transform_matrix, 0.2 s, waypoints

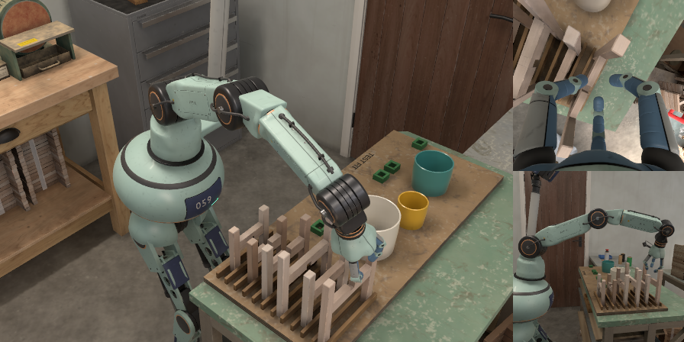R 642 -87 202, 1 37 -93, 100 -1 0, 38, tips 0 -27 147, 23 14 147, -23 14 147. Base. Camera 1064 -888 1118, -53 59 -61, 75 66 -1
matrix: 0.012 1.000 0.006 0.642 0.927 -0.014 0.374 -0.087 0.374 0.001 -0.927 0.202; gripper: 0.038; thumb: 0.000 -0.027 0.147; index: 0.023 0.014 0.147; middle: -0.023 0.014 0.147
base: 0.000 0.000 0.000

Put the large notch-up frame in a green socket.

matrix: 0.012 1.000 0.010 0.642 0.928 -0.014 0.373 -0.086 0.373 0.005 -0.928 0.171; index: 0.023 0.013 0.147; middle: -0.023 0.013 0.147
